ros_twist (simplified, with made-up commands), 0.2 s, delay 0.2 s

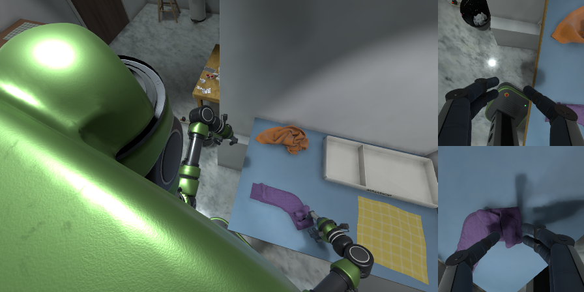R 418 -179 55, 14 24 -96, -49 -83 -28, 36, tips 0 -27 145, 12 26 146, -12 26 146. L 419 334 152, 17 0 -98, 48 -87 8, 40, tips 0 29 146, 12 -28 146, -12 -28 146. Base. Head 44 62. Camera 78 45 942, 34 33 -88, 70 -72 0

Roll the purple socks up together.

right_twist: {linear: {x: 0.007, y: 0.009, z: -0.011}, angular: {x: 0.00, y: 0.00, z: 0.00}}
right_gripper: {position: 0.026}
right_thumb: {thumb_x: 0.000, thumb_y: 0.005, thumb_z: 0.000}
right_index: {index_x: 0.000, index_y: -0.005, index_z: 0.000}
right_middle: {middle_x: 0.000, middle_y: 0.000, middle_z: 0.000}
left_twist: {linear: {x: 0.000, y: 0.000, z: 0.000}, angular: {x: 0.00, y: 0.00, z: 0.00}}
left_gripper: {position: 0.039}
left_thumb: {thumb_x: 0.000, thumb_y: 0.000, thumb_z: 0.000}
left_index: {index_x: 0.000, index_y: 0.000, index_z: 0.000}
left_middle: {middle_x: 0.000, middle_y: 0.000, middle_z: 0.000}
cmd_vel: {linear: {x: 0.000, y: 0.000}, angular: {z: 0.00}}
head: {pan: 0.00, tilt: 0.00}
